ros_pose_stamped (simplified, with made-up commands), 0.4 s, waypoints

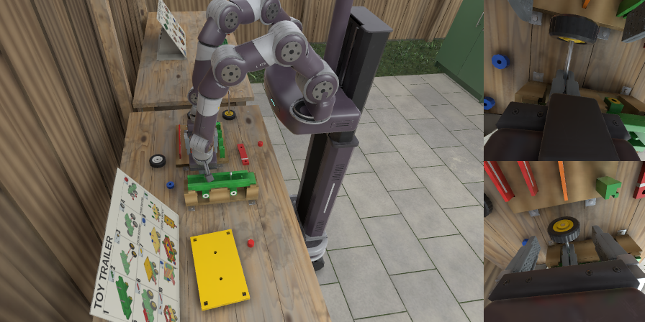R 410 47 869, 0 21 -98, -100 -1 -1, 94. L 411 131 820, 0 -29 -96, -100 -1 0, 7. Base. Camera 416 982 1693, -13 -71 -69, -99 15 3
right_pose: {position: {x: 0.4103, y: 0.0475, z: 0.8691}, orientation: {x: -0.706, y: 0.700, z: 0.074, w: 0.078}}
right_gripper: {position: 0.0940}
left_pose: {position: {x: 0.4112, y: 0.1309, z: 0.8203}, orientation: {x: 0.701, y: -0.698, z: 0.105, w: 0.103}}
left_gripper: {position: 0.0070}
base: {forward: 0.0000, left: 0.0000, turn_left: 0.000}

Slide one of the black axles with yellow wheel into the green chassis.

right_pose: {position: {x: 0.4111, y: 0.0570, z: 0.8219}, orientation: {x: -0.704, y: 0.703, z: 0.070, w: 0.074}}
left_pose: {position: {x: 0.4114, y: 0.1307, z: 0.8205}, orientation: {x: 0.701, y: -0.698, z: 0.106, w: 0.104}}
left_gripper: {position: 0.0000}
base: {forward: -0.0001, left: 0.0001, turn_left: 0.000}
